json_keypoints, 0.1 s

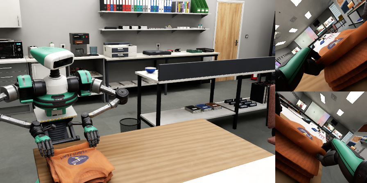R 539 -151 88, 56 9 -83, 82 12 56, 2, tips 24 44 122, 22 64 126, 4 59 125, -13 54 121, -28 56 109. L 539 83 89, 56 -5 -83, -82 10 -56, 4, tips 14 -41 123, 18 -61 126, 4 -61 125, -12 -58 122, -28 -56 109. Base. Camera 1932 -373 819, -84 47 -26, 48 88 1
{"right": {"points": [471.7, -161.9, 187.4, 529.4, -152.5, 82.0, 547.8, -149.8, 94.7], "thumb": [23.8, 44.1, 121.6], "index": [21.8, 64.1, 126.5], "middle": [4.1, 58.9, 125.2], "ring": [-12.6, 53.9, 121.3], "little": [-27.7, 55.9, 109.2]}, "left": {"points": [472.2, 88.5, 188.6, 529.1, 84.0, 82.4, 549.1, 81.6, 96.0], "thumb": [13.9, -41.5, 122.6], "index": [18.5, -61.0, 125.5], "middle": [4.3, -60.5, 124.8], "ring": [-12.4, -57.6, 122.2], "little": [-28.0, -56.5, 108.8]}, "base": [0.0, 0.0, 0.000]}

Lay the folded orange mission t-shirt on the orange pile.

{"right": {"points": [461.5, -162.1, 179.1, 521.9, -153.1, 75.4, 538.1, -150.7, 86.9], "thumb": [19.8, 71.1, 106.6], "index": [20.1, 40.4, 117.2], "middle": [4.4, 49.6, 121.1]}, "left": {"points": [462.8, 88.9, 180.8, 522.2, 84.0, 76.2, 538.6, 82.1, 87.5], "thumb": [19.2, -71.3, 106.5], "index": [19.5, -40.5, 117.3], "middle": [4.3, -50.9, 120.5], "ring": [-12.0, -54.8, 121.3], "little": [-27.9, -56.4, 108.8]}}
